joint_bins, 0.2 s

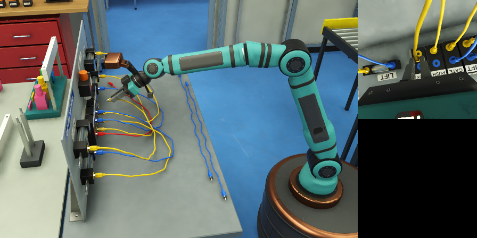R joints -1 20 82 27 26 -33, 1034 69 978, 79 22 -57, -27 96 0, 14. Camera 617 1256 1803, 9 -79 -61, -99 -11 0

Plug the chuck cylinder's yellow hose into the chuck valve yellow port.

128 130 127 128 127 128 0
